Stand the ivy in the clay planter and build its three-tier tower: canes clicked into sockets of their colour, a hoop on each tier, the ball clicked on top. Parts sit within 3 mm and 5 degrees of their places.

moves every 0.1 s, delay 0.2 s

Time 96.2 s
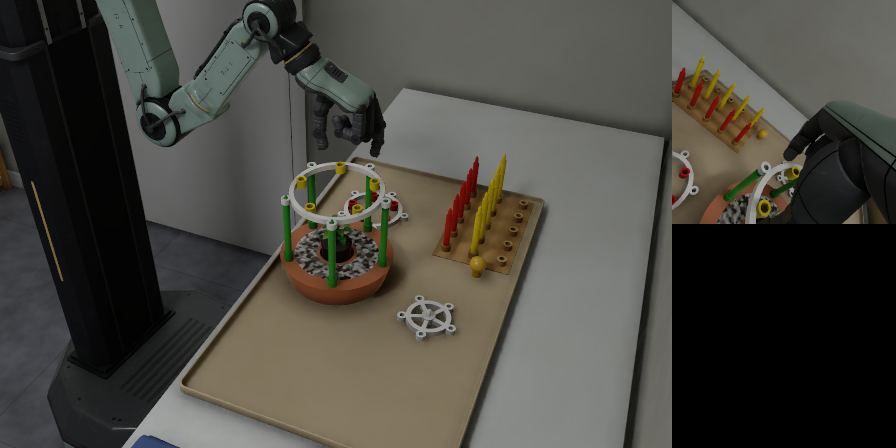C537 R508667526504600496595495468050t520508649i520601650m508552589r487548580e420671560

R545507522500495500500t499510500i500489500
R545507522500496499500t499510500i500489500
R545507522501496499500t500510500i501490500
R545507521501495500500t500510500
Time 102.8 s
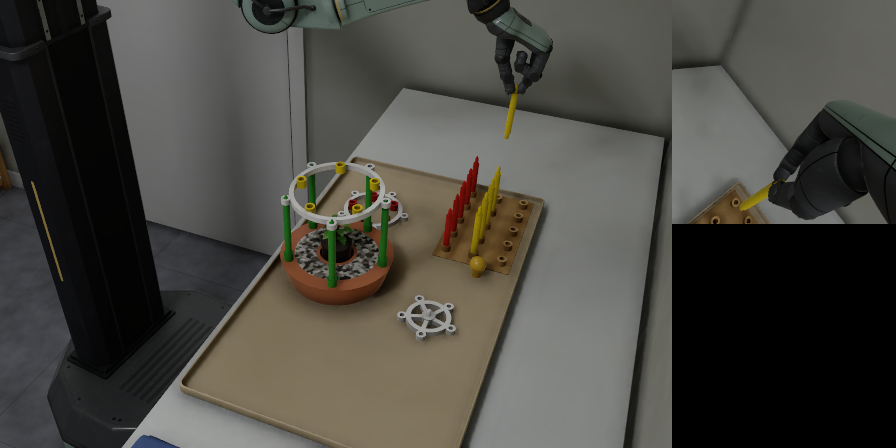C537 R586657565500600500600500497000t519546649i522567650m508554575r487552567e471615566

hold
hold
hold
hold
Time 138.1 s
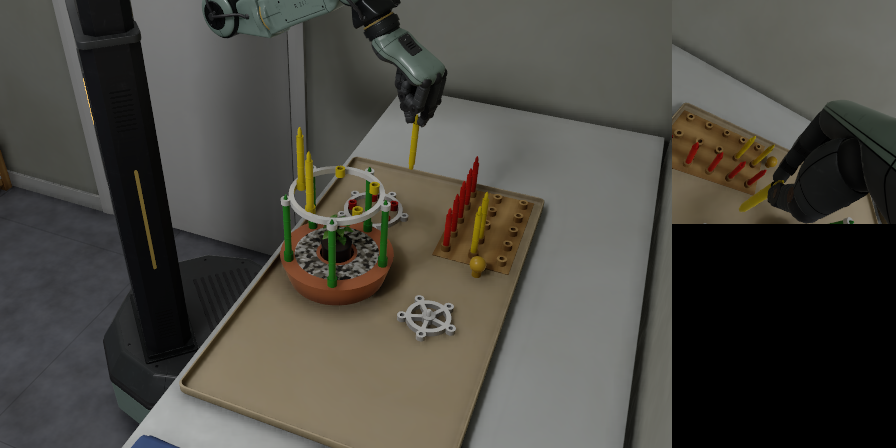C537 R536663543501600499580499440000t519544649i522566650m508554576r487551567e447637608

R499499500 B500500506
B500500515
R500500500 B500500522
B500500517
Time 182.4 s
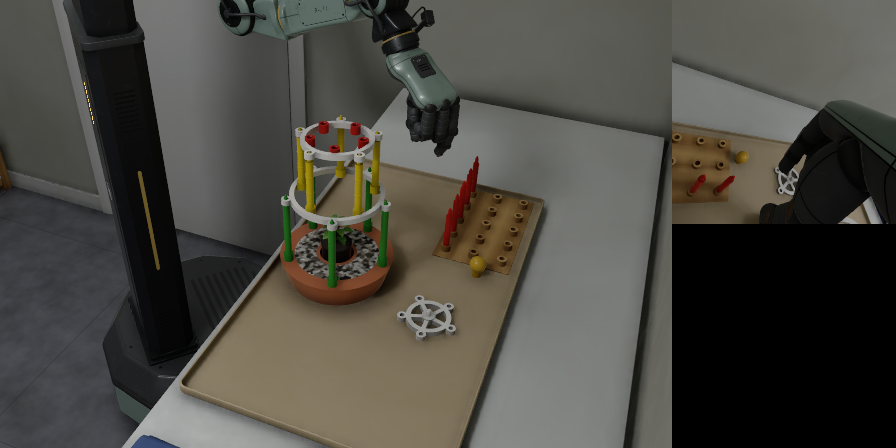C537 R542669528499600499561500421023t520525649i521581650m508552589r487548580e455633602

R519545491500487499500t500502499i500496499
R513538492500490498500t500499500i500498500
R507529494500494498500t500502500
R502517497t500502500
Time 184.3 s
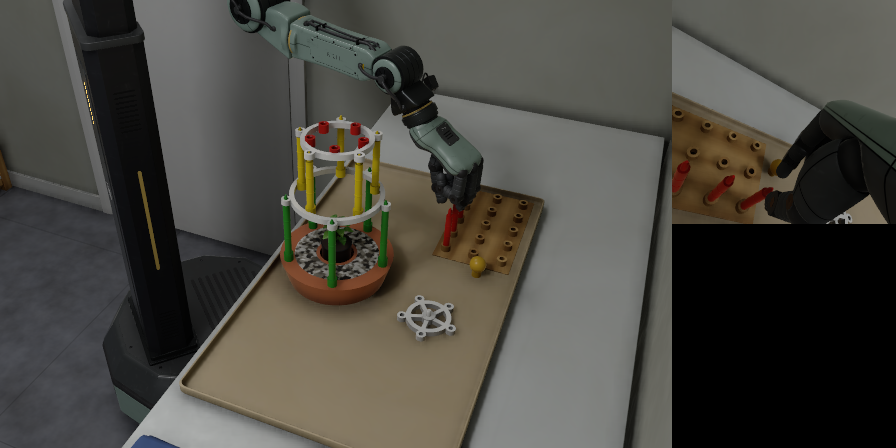C537 R553697524500600500578500437008t519536649i521575650m508552590r486549580e462629595

R500506501t499500500i500499500m501500500r501500500
Rt500502500i500498500m500500499r501500500
Rt501504499i501496499m500500496r500500497
Rt500499501i500501501m500500501r500500501
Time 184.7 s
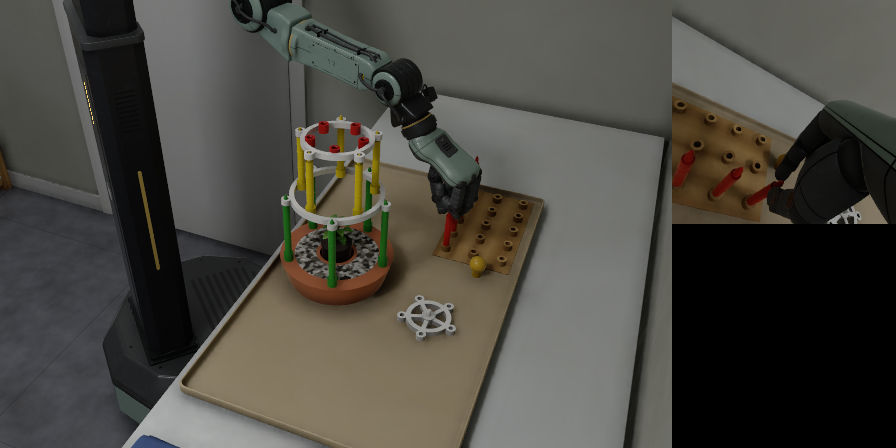C537 R553702524500600500578500437001t519541648i522570649m508552588r487549578e462628594

Rt500500501i500500501
Rt500501501i500499501
Rt500504500i500495500
Rt500505500i500495500
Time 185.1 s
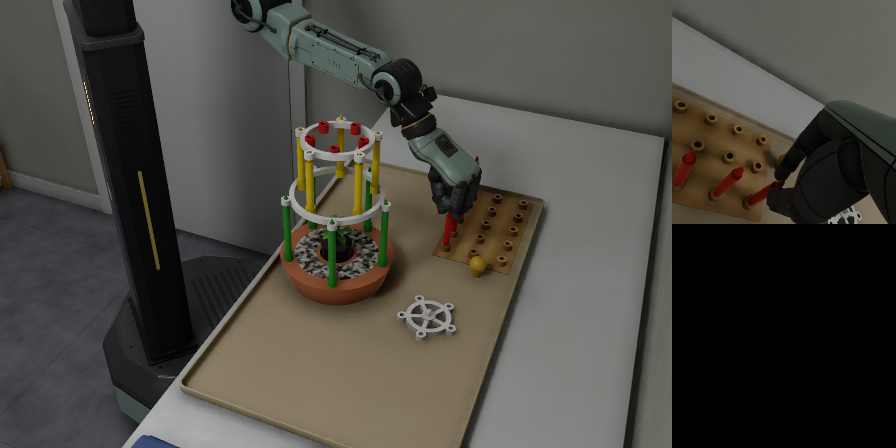C537 R553702524500600500578500437002t519541648i522570650m508552589r487548579e462628595

Rt500505500
Rt500503499i500497499m500500499
Rt501506497i501493497m500500497r500500497
Rt501506497i501492497m500499496r500500496
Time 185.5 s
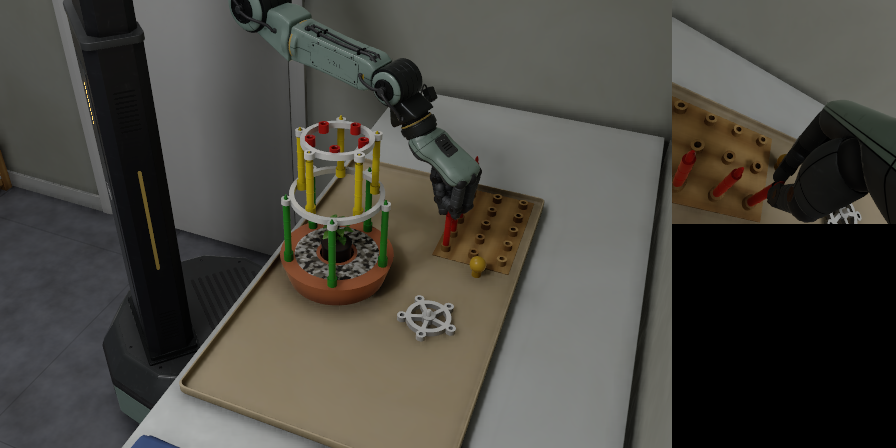C537 R553702524500600500578500437000t519544649i522567651m508552590r487549580e462628595

R500497500t501508498i501492498m500500496
R500494500m500500496r500500497
R500490500m500500496r500500497
R500487500i501492497m500500496r500500497
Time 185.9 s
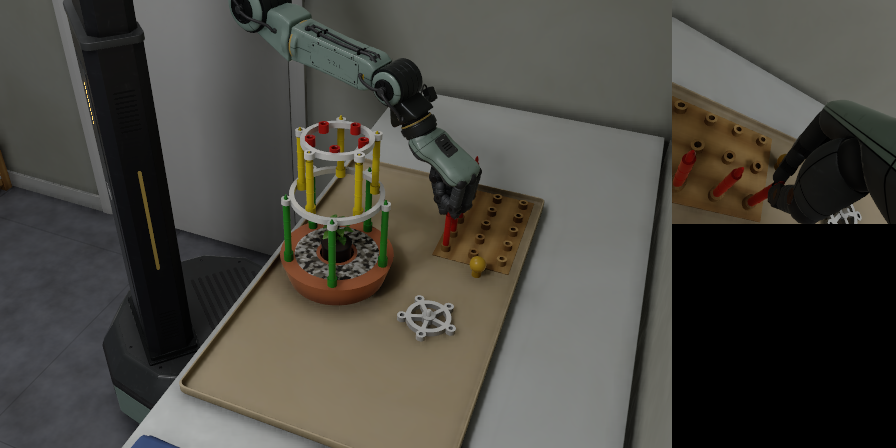C537 R553701524500600500578500437000t519544648i522566650m508552585r487549576e462628595

R500484500m500500496r500500497
R500482500m500500496r500501497
R500488500m500500497r500501497
hold
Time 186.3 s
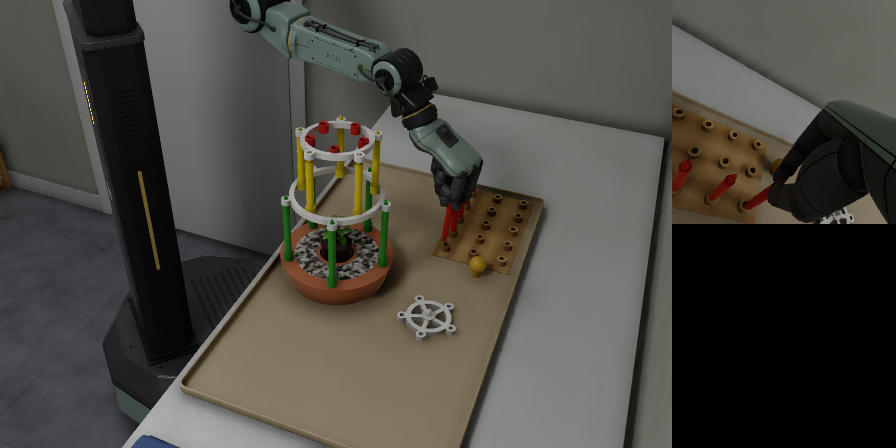C537 R553696524500600500578500437000t519544649i522566650m508552580r487549572e461629595

Rm500501498r499501498
hold
R499497500
R497484500m500501499r500501499
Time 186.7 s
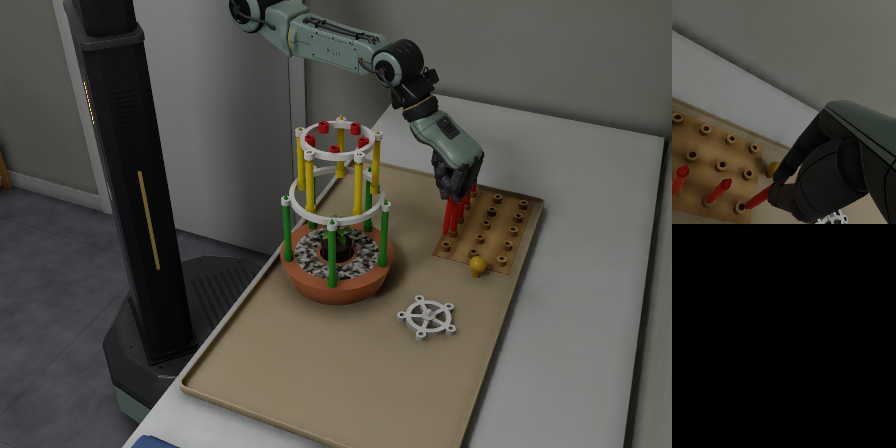C537 R553693524500600500578500437000t519544649i522566650m508553577r486550569e461629595

R494469500
R491456500
R489450500
R488447499500501500500
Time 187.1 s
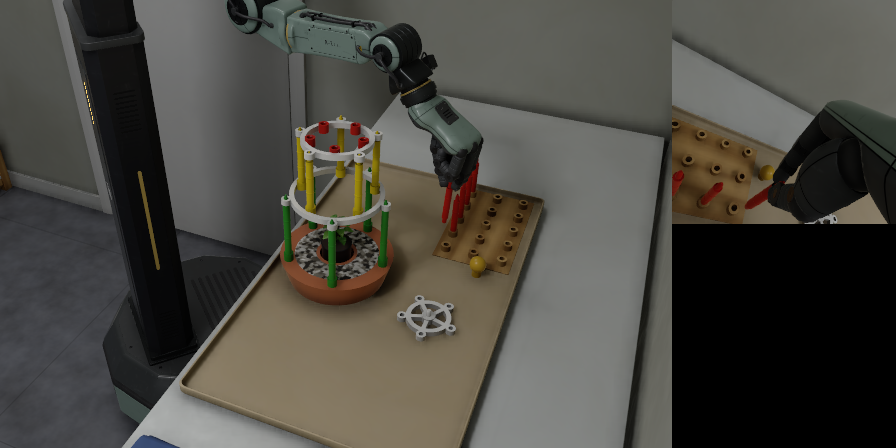C537 R551683524500600500578500437000t519544649i522566650m508554576r486551568e460630596

R488446499
R486447500500500500500
R483448501500501500500
R479449502500506500500
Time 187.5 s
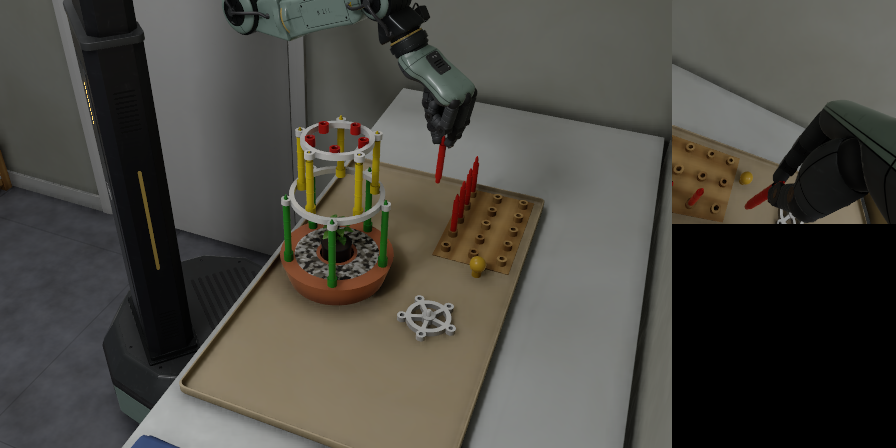C537 R546660524501600499577498437000t519544649i522566650m508554575r486551568e459630596

R476450502500511500500
R474452503500513500500
R472454503500514500500
R467457500500515500500
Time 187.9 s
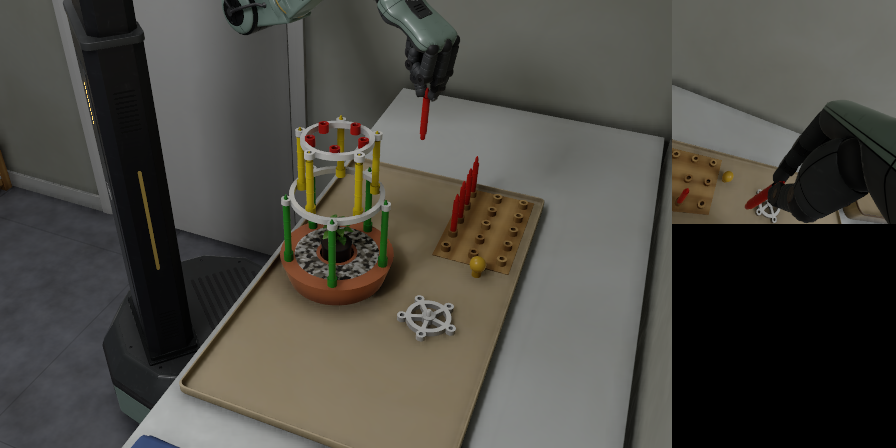C537 R536637525503600498570497428000t519544649i522566650m508554575r486551568e459629594

R462462496500514500500
R457471489500511500500
R453481481500508500500
R453493475500504501500
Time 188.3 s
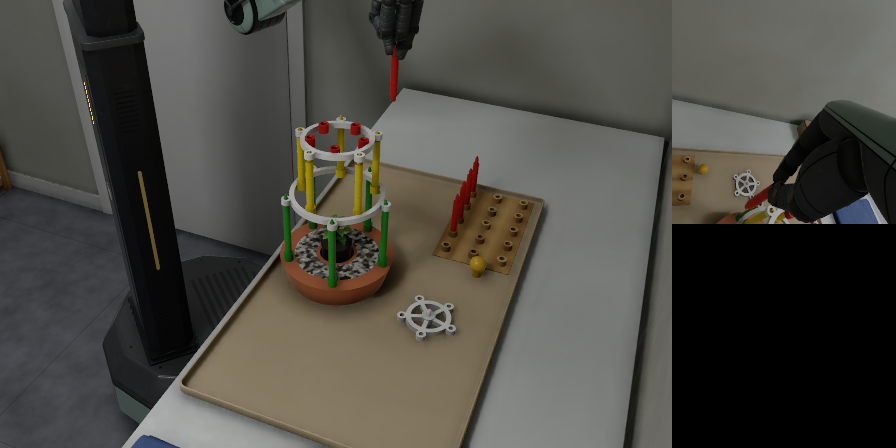C537 R521620524504600496553495415000t519544649i522566650m508554575r486551568e460628591

R454502472500502501500
R455508471500502501500
R459510472
R469513479500501500500
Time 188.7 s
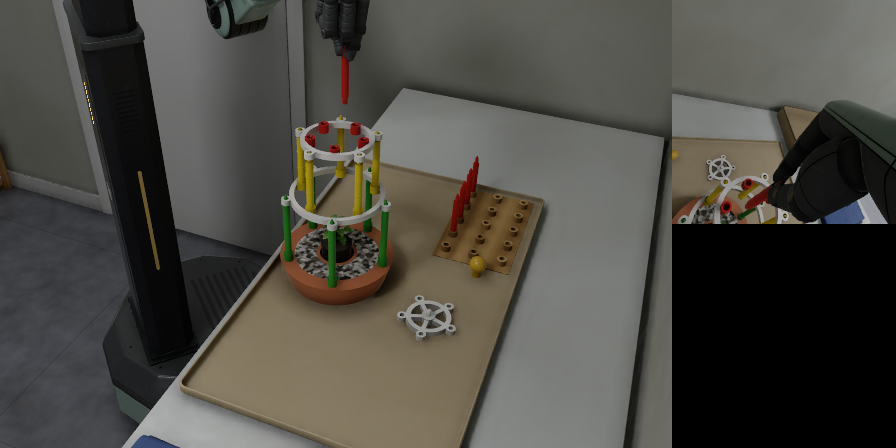C537 R500617513504600496548495412000t519544649i522566650m508554575r486551568e452628586

R480514486
R491509494
R498503499
hold
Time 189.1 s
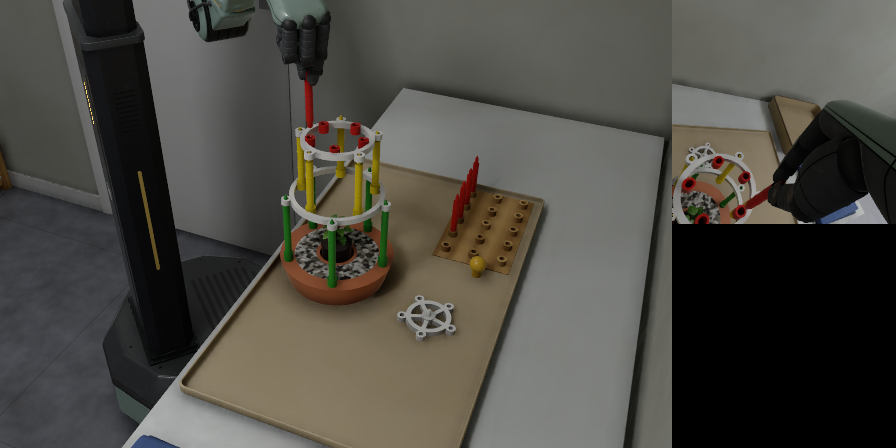C537 R488623504504600497547495412000t519544649i522566650m508554575r486551568e444630585

hold
R502505501500500501500t502508498i501493498
R503510503
R503511503
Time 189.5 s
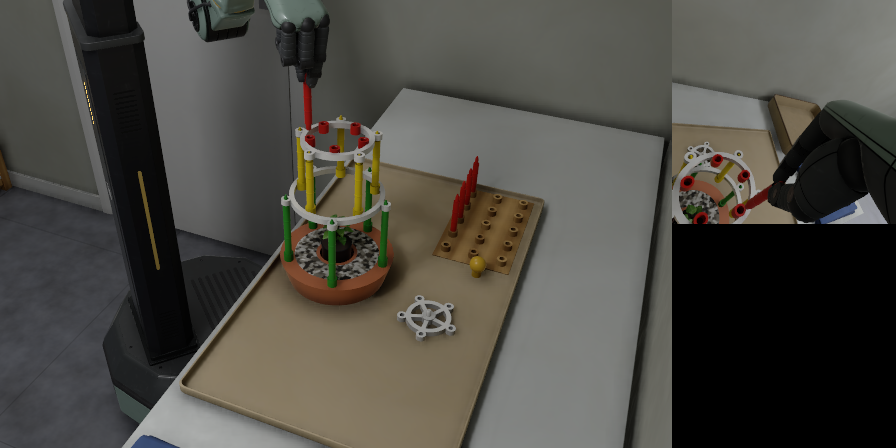C537 R488624504503600496547495412000t519544649i522566650m508554575r486551568e444630585

R501510501
hold
hold
R500500500
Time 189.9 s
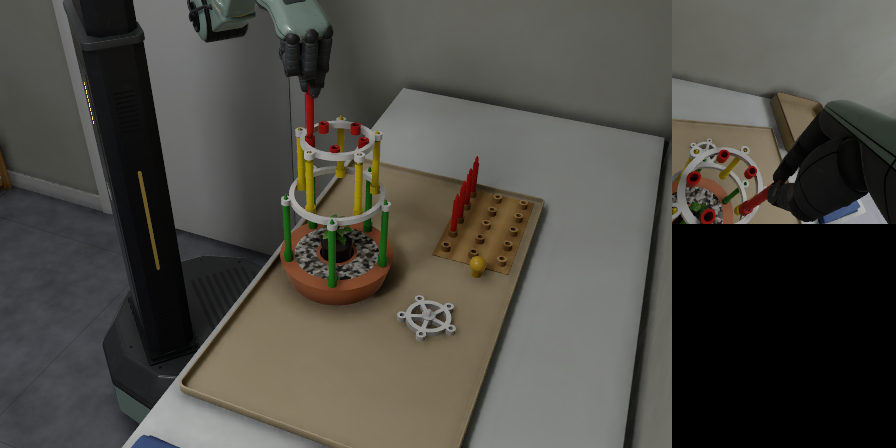C537 R489628505502600496547496412000t520545649i522566651m508554575r486551568e443631588

hold
Rt502509497i502490496m500500501
R500504500t502514495i502485494
R499508500t503515495i503485494
R499509500
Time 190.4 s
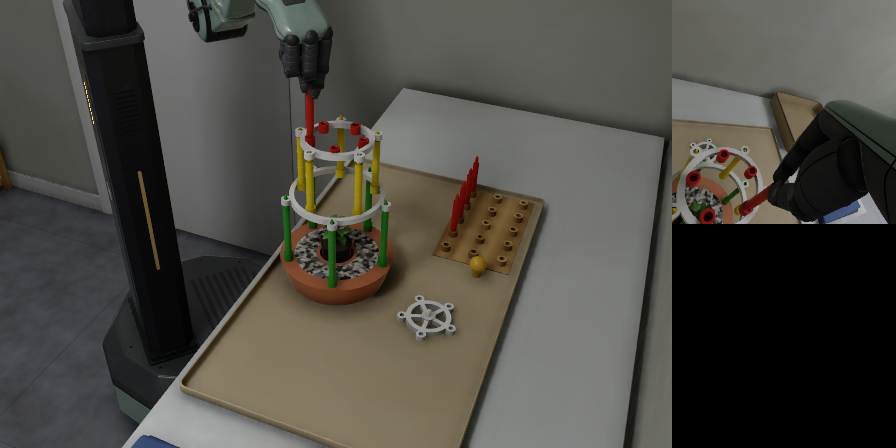C537 R489628505503600496547495412000t520545649i522566650m508554576r486551568e443632588

R500508500m500500499
R500510500
R500513500
R501515500
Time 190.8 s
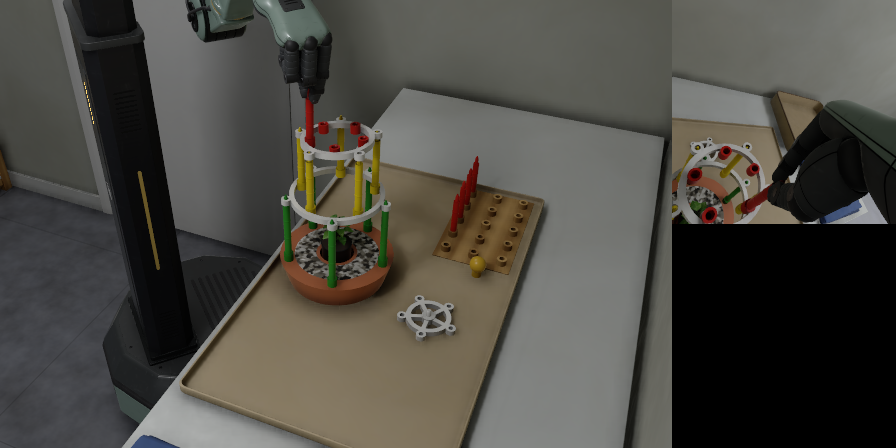C537 R489631505503600496547495412000t520545648i523565650m508554576r486551568e442632590

R501515499t501515495i501485495
R501515499501500501500
R501514499t502512496i502488495
R501509499t502510497i502490496m500500501r500500501
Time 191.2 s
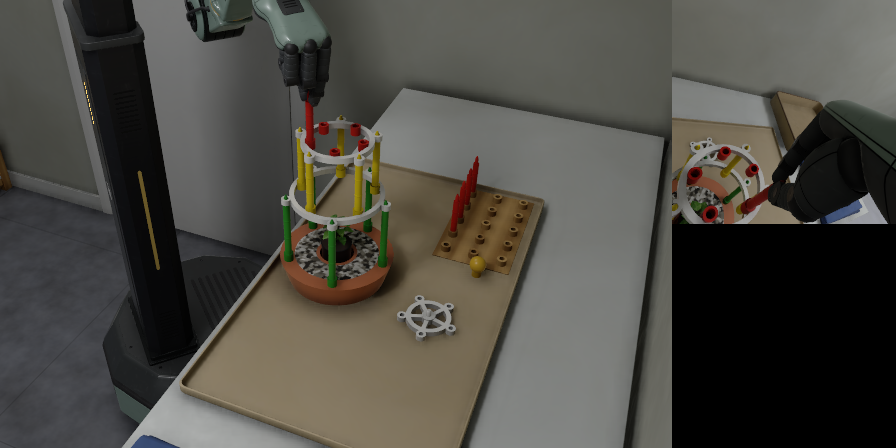C537 R489632505503600495547494412000t519545648i523565650m508554575r486551568e442633591

R500503499t502506498i501494498m500499503r500499502
R500498499m500499505r500499503
R500495499t501507498i501493498r500499503
R500495500t501509498i501492497
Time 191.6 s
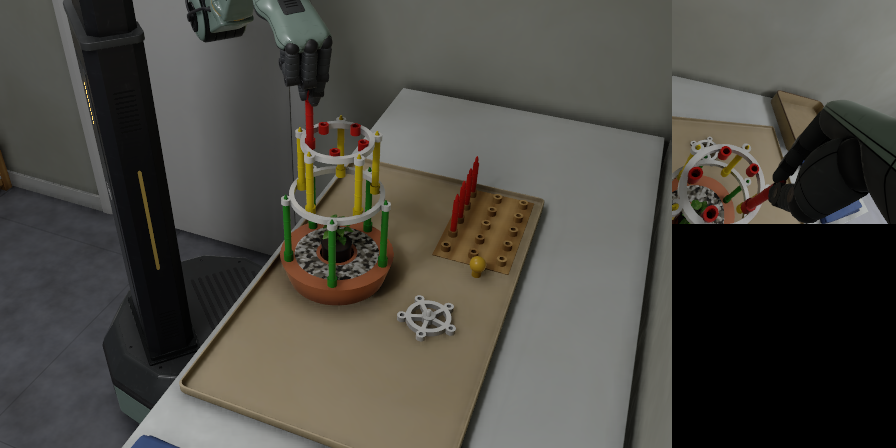C537 R489632505503600496547495412000t519545648i522565650m508554577r486551569e442633591

Ri501490497
Rt501507498i501493498m500500498r500501498
R500499500m500500497
Rr500501498
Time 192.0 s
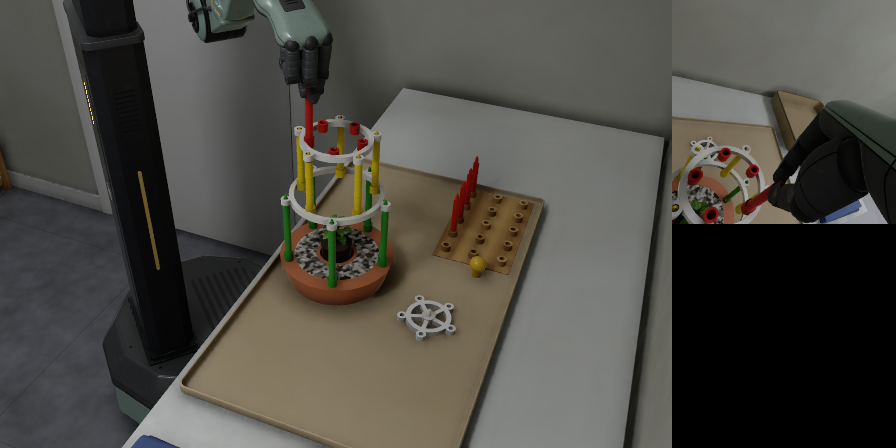C537 R489630505502600496547496412000t519545649i522566650m508553580r486550571e442632590

hold
R500501500t500503499i500496499
R500502500t500500501i499500500m500500501r500500501
R500502500t500499500i500501500
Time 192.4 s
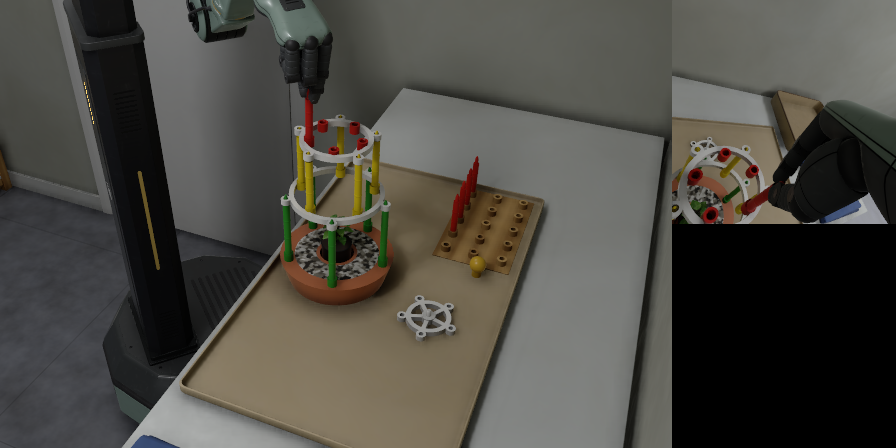C537 R489630505502600496547495412000t519545648i522566651m508553578r486551569e442632589

hold
Rt500499499i500501499
Ri500501500
R500499501t500495500i499505500r500499500
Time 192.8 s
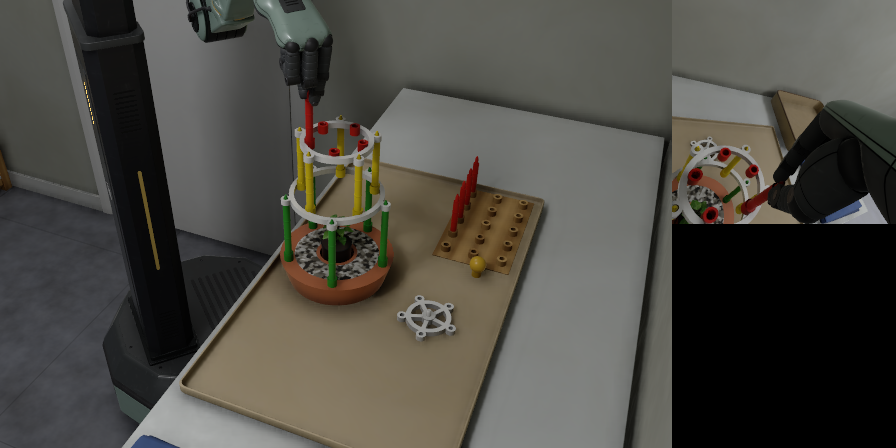C537 R489631505502600496547496412000t519543649i522567651m508553579r486551570e442632590

R500498501t501493500i499509500m500500502r500498504
R506497503i499507500r500498507
R516495507500498500500t501498500m500497506
R528499512500496501500m500497506r500499505
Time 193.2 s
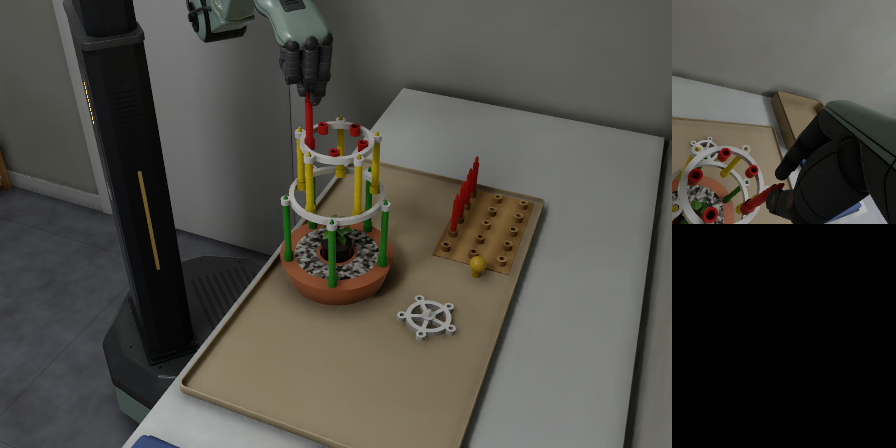C537 R489630505502600496547495412007t519537648i521574650m508553580r486550573e442632590

R538510517501494501500
R543518520501493500500m500500503r500500502
R543521520500494500500
R542522519500494500500m500501502
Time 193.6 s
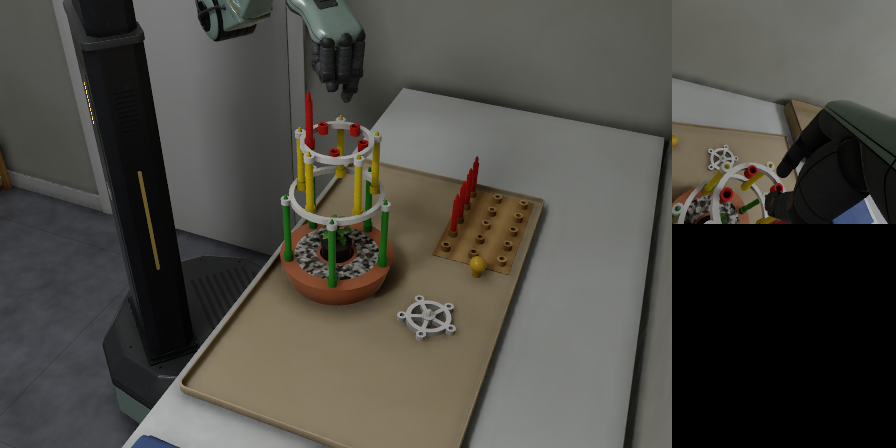C537 R503633511501600497553497415008t520536649i521576650m508550586r486548579e447632591

R543522519501494500500
R543521519501494500500m499501501
R543521519500494499500m499501501
R543521519500494499500m500501501
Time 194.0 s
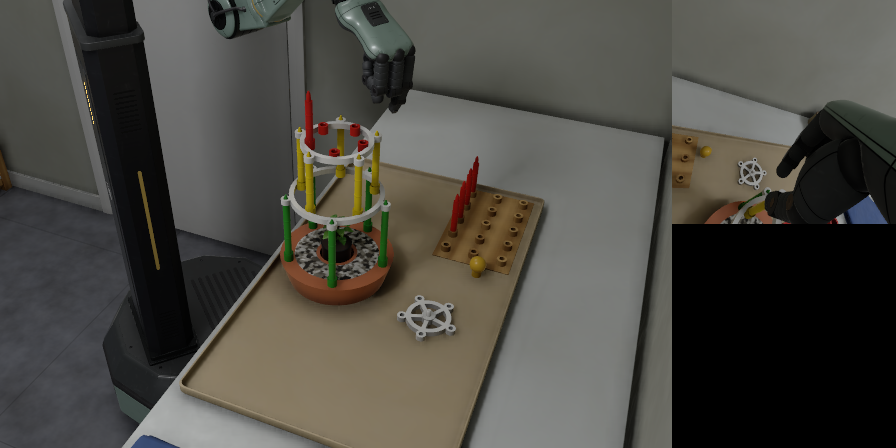C537 R522642520500600498560498420008t520536649i521576650m508551588r486549579e451632596

R543521519500494500500m500501501
R542523518500493500500
R540526517500493499500
R535531515501493499500
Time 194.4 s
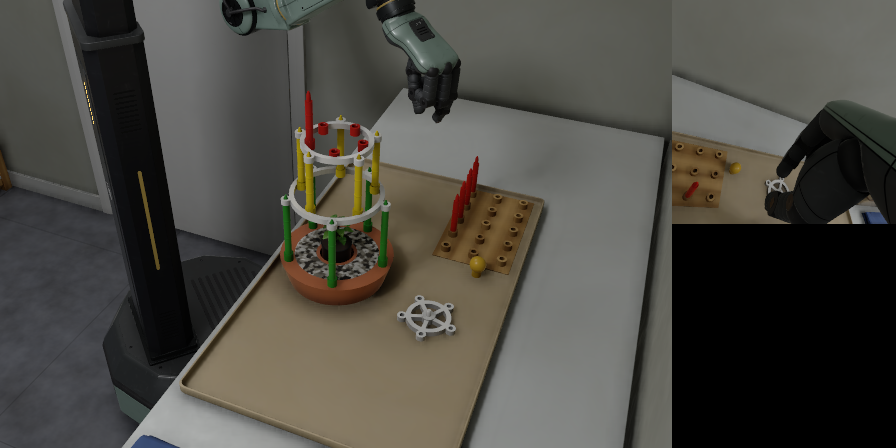C537 R542652529500600498568499426009t520536649i521576650m508552589r486549579e457631599

R529539512501493499500
R520545508500493499500
R510548504500494500500
R504549501500494499500
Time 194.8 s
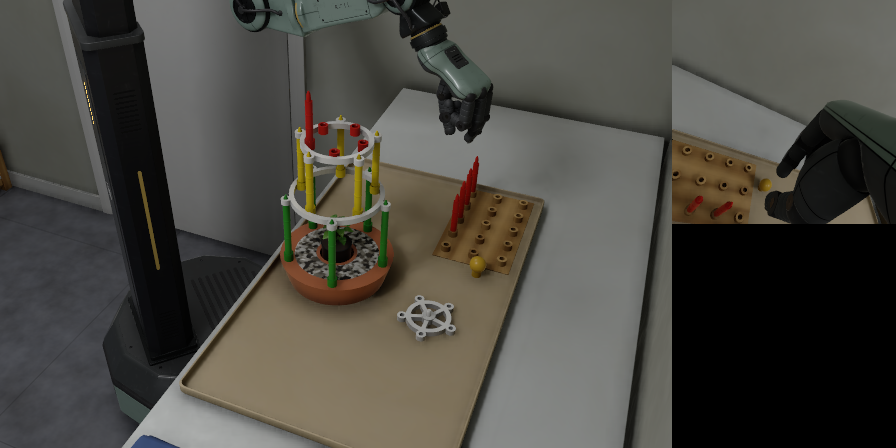C537 R556668535500600500575500434009t520536649i521576650m508552589r486549579e462630600

R501548499500494499500
R499541499500495499500
R499529499500497499500
R499517499
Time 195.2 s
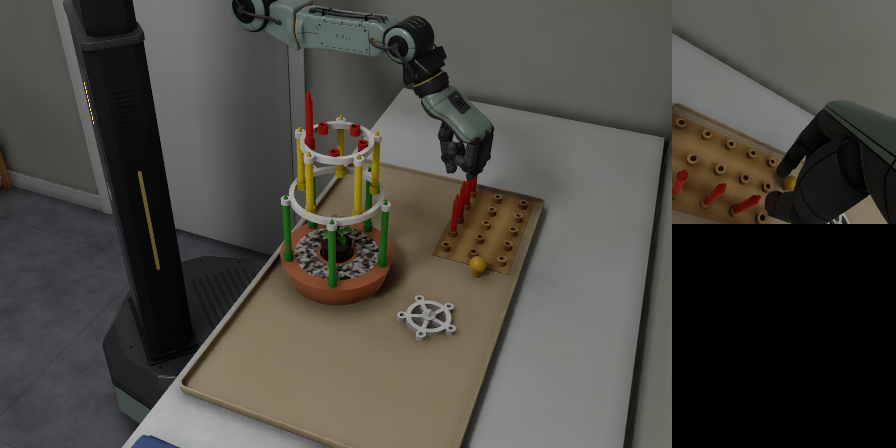C537 R558689536499600500581501442009t520536649i521576650m508552589r486549579e462630600

R499507499
R499501499500500500500
hold
R500500500
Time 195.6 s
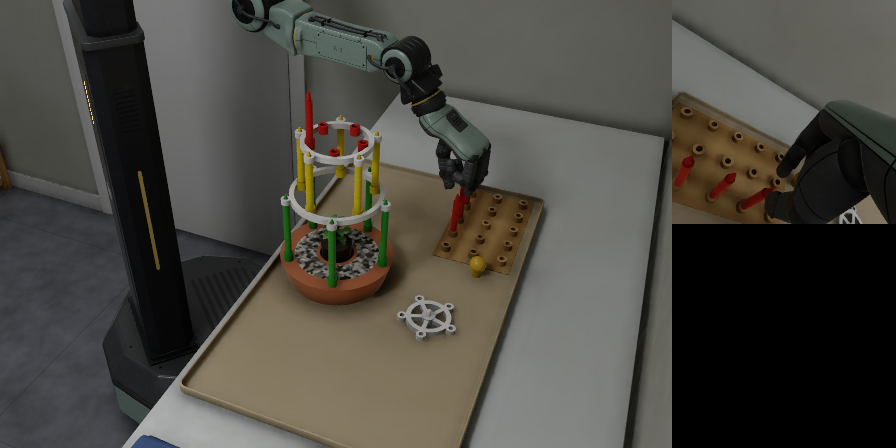C537 R558696536500600500582501443009t520536649i521576650m508552589r486549579e462630600

R500504500
R499511500
R499514500499500499500t500503500i500497500
R499513500i501495499m500500499
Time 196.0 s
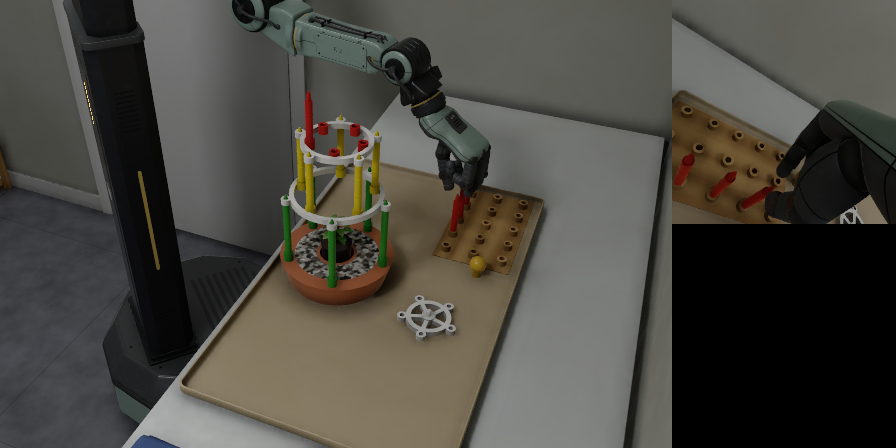C537 R558697536499600500582501443009t520536649i521576650m508552589r486549579e462630599

R499509500t500501500i500498500m500501500
Rt500501500m500500501
Rm500500501
Ri501498500
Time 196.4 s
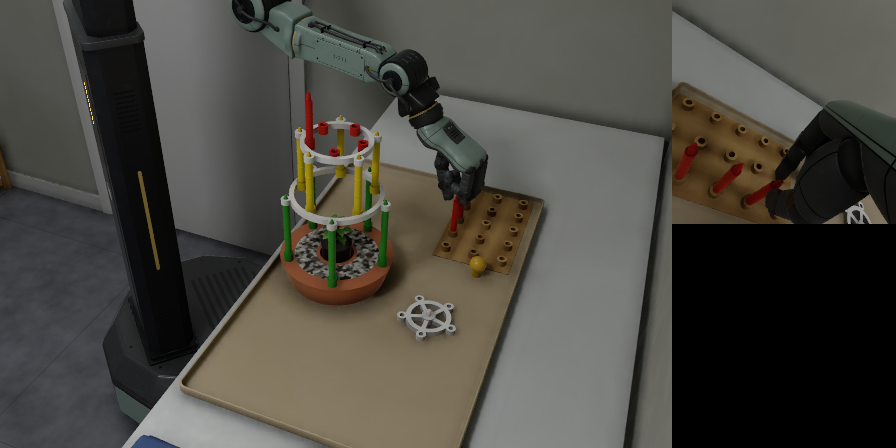C537 R558702535500600500582500443005t520539649i521573650m508553589r486549579e462630599

Rt500504500i501494500
Rt500505500i501494500
Ri501494500
Rt500504500i501494500
Rt500501500i500497499
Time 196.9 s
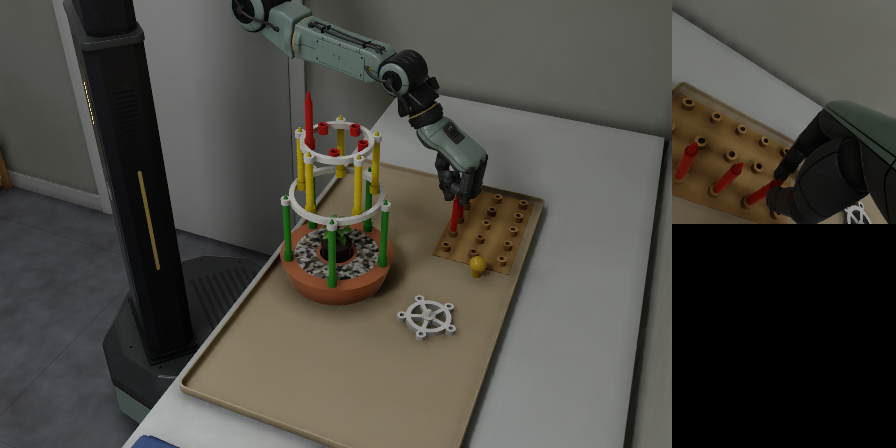C537 R558702535500600499582499443000t520542649i522569651m508552590r486549579e462630599

Rt500504498i500494497m500500498r500500499
Rt501508497i501492496m500499496r500500496
Ri501494497
R500497500t501510498i501492498m500500496r500500496
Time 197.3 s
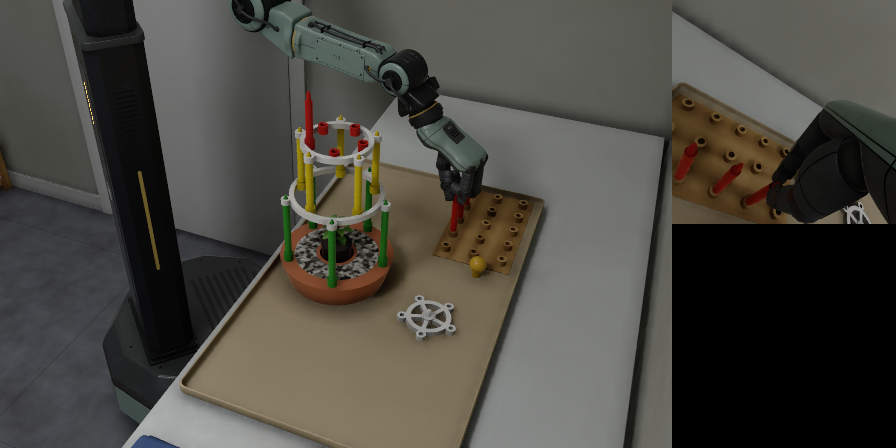C537 R558702535500600499582499443000t520542649i522565651m508553589r486549579e462630599

R500493500t501509498m500500496r500500497
R500490500m500500496r500501497
R500487500m500500496r500501497
R500484501
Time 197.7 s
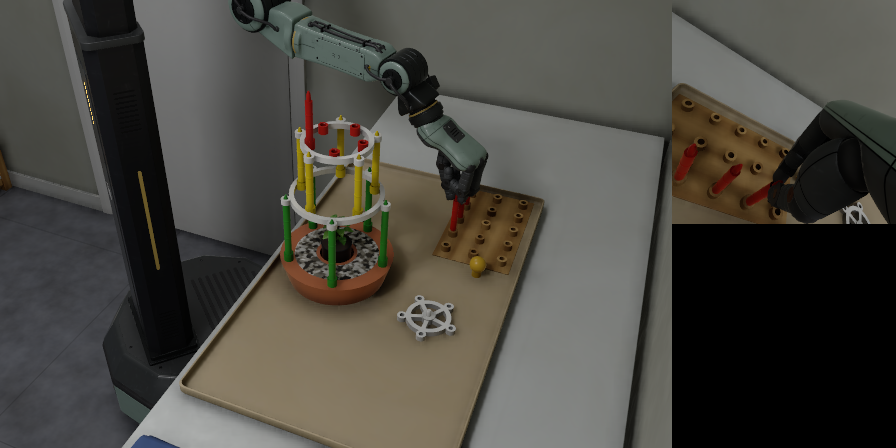C537 R558700535500600499582499443000t519544649i522566651m508552584r486549574e461630599

R500483500m500500496r500501497
R500489500
R500496500m500501497r500501497
hold
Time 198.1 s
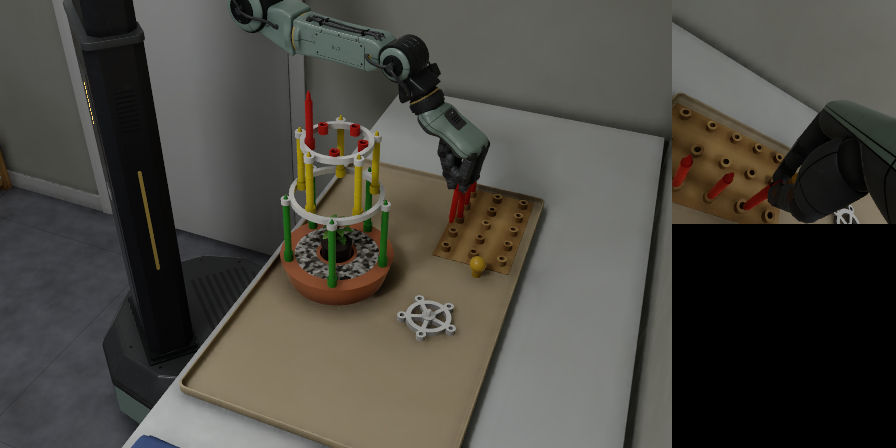C537 R558694536500600499582499443000t519544649i522565651m508552579r486550571e461631600

hold
R495486497500503500500m500501499r500501499
R489470493500508500500
R483459489499512500500
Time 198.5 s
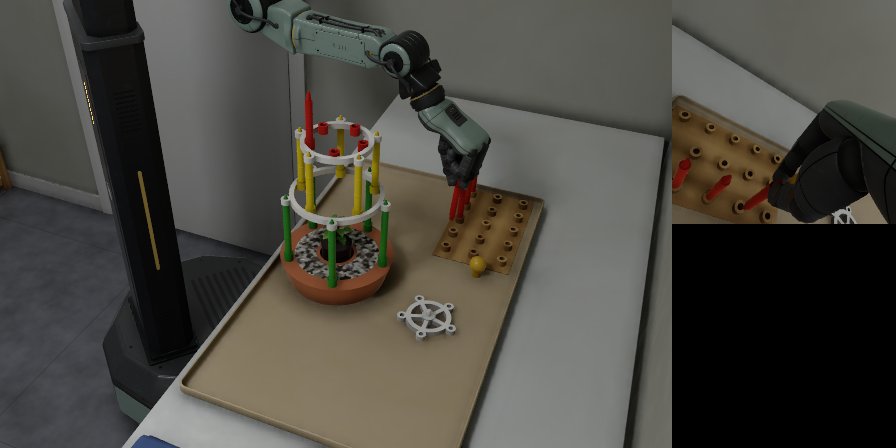C537 R558693535500600499582500443000t519544649i522565651m508553577r486551568e461630600

R480454487498514499500
R479451486499515499500
R479452486499515500500
R479452486499515500500
